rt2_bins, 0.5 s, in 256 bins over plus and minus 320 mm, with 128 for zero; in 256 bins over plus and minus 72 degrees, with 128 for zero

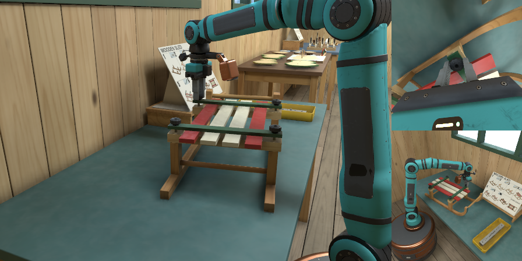R 609 -363 196, 0 0 -100, -27 -96 0, 30. Camera 275 813 482, 27 -91 -33, -96 -28 0

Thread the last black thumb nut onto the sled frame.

0 128 128 128 128 128 128 152
